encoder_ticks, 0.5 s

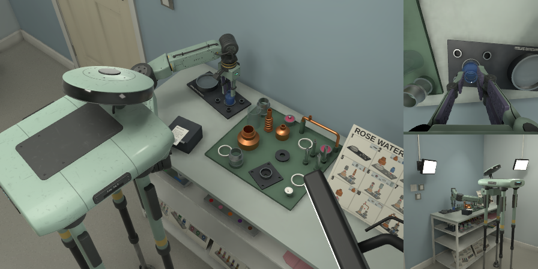R joints -63 98 81 92 -98 -99 -31, 744 151 85, 0 0 -100, 0 100 0, 26. Torso joints 597. Base. Camera -257 -909 1442, 41 53 -75, 74 -67 -7
1333,3163,2969,3094,929,926,1701,26,597,0,0,2048

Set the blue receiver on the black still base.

1333,3160,2970,3094,931,926,1701,18,597,0,0,2048
